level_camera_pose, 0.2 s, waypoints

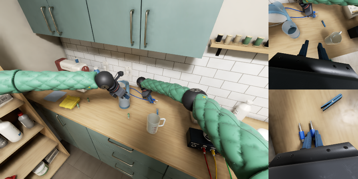R 158 740 768, 45 85 -27, -51 0 -86, 13. L -54 478 547, 42 82 39, 67 1 -74, 32. Base. Head 6 38. Camera 755, 0 62 79, 100 0 0
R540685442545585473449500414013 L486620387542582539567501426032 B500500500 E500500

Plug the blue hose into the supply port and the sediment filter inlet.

R542684441545585473449500414000 E499500
